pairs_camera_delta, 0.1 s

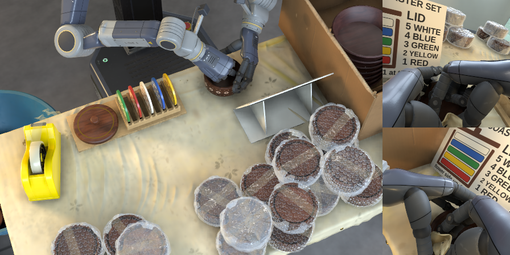R 102 -172 1695, 26 13 96, 81 51 -29, 0, tips 13 37 125, 26 48 124, 7 52 128, -10 43 56, -22 42 51. L 90 -160 1679, -73 60 33, -42 -77 48, 96, tips 16 6 125, 31 -126 113, 4 -115 123, -13 -112 119, -28 -98 106. Camera 1408, -2 -51 -86

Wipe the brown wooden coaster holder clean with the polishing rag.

R: position x=-1 y=-1 z=+2 rotation rx=-2.8 ry=-2.1 rz=-1.3 thumb thumb_x=+6 thumb_y=+36 thumb_z=-18 index index_x=-7 index_y=-12 index_z=-6 middle middle_x=-4 middle_y=-21 middle_z=-13 ring ring_x=+0 ring_y=+0 ring_z=+0 little little_x=+0 little_y=+0 little_z=+0 | L: position x=-3 y=+3 z=+3 rotation rx=+0.9 ry=-0.2 rz=+0.8 grip=-1 thumb thumb_x=-2 thumb_y=-34 thumb_z=+2 index index_x=+0 index_y=-1 index_z=-1 middle middle_x=+0 middle_y=+24 middle_z=+3 ring ring_x=+1 ring_y=+8 ring_z=+3 little little_x=+1 little_y=+1 little_z=+0
